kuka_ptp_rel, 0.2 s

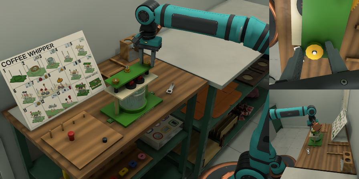R joints -27 -6 96 0 90 86, 541 241 194, 0 0 -100, 86 50 0, 41. Base. Camera -349 951 847, 66 -48 -58, -58 -81 0

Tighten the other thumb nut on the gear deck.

PTP_REL {A1 -0.08, A2 0.00, A3 -0.02, A4 -0.29, A5 0.08, A6 -23.51}
